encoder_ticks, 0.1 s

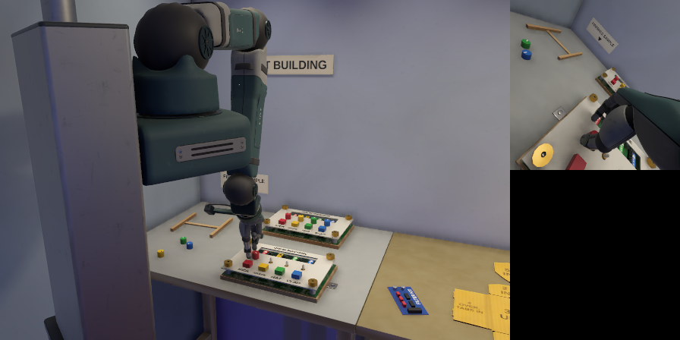R joints -36 78 120 -55 0, 361 234 56, 0 0 -100, 81 58 0, 18, tips 15 24 125, 15 70 125, 7 43 74. Torso joints 893. Base. Camera -223 -601 550, 56 79 -26, 81 -58 -1
1643,2930,3416,1423,2047,18,15,24,125,15,70,125,7,43,74,893,0,0,2048

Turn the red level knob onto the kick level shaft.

1645,2929,3412,1428,2049,17,15,24,125,15,70,125,6,43,74,893,0,0,2048
